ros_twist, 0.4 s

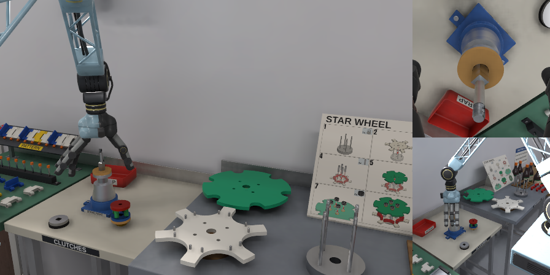R 672 41 142, 0 -1 -100, -65 76 -1, 152, tips 0 -89 177, 30 124 157, 0 89 179, -30 125 157. Base. Camera -260 -703 595, 88 37 -29, 39 -92 1

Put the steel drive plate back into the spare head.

twist: {linear: {x: 0.000, y: 0.000, z: 0.022}, angular: {x: 0.00, y: 0.00, z: 0.00}}
gripper: {position: 0.148}
thumb: {thumb_x: 0.000, thumb_y: 0.016, thumb_z: 0.001}
index: {index_x: 0.000, index_y: 0.000, index_z: 0.000}
middle: {middle_x: 0.000, middle_y: -0.021, middle_z: 0.001}
ring: {ring_x: 0.000, ring_y: 0.000, ring_z: 0.000}
cmd_vel: {linear: {x: 0.000, y: 0.000}, angular: {z: 0.000}}
